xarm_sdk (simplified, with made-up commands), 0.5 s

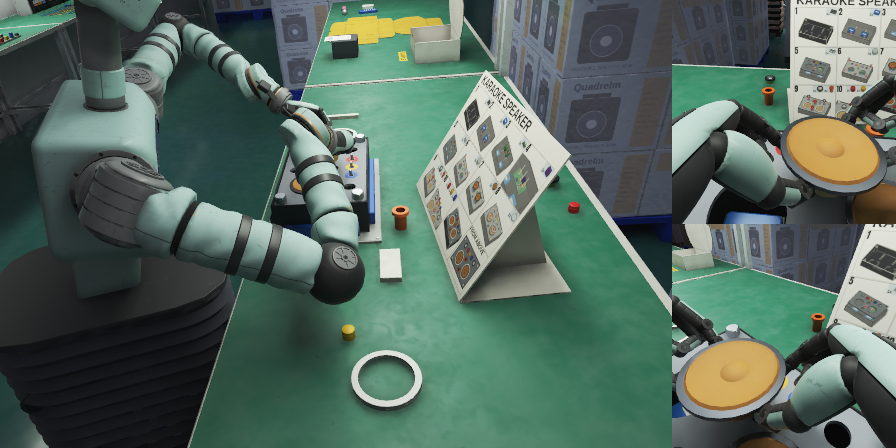R 474 82 139, -6 70 -71, 100 8 0, 22, tips 13 15 105, 13 63 105, 5 36 62. L 466 163 141, 5 -71 -70, -100 -8 0, 21, tips 13 -16 105, 12 -63 105, 5 -36 62. Base. Camera 222 -900 612, 20 82 -54, 95 -30 -9
right.set_servo_cartesian([474.3, 81.8, 139.3, -179.7, -44.9, 94.2])
right.set_gripper_position(232)
right.move_thumb(12.7, 15.0, 104.8)
right.move_index(12.7, 62.8, 105.3)
right.move_middle(5.3, 36.4, 62.4)
left.set_servo_cartesian([465.9, 162.6, 141.2, 179.9, -45.2, -85.5])
left.set_gripper_position(225)
left.move_thumb(12.8, -15.9, 104.6)
left.move_index(12.5, -63.2, 105.3)
left.move_middle(5.1, -36.4, 62.3)
base.move(0.0, 0.0, 0.0)

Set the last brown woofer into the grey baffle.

right.set_servo_cartesian([472.9, 165.2, 136.1, -180.0, -44.7, 98.9])
right.set_gripper_position(218)
right.move_thumb(13.8, 16.3, 104.6)
right.move_index(12.7, 63.9, 105.3)
right.move_middle(5.0, 36.5, 62.8)
left.set_servo_cartesian([458.1, 246.8, 137.4, 179.8, -45.0, -80.6])
left.set_gripper_position(218)
left.move_thumb(13.1, -16.2, 104.1)
left.move_index(13.0, -62.5, 104.8)
left.move_middle(5.0, -36.6, 63.1)
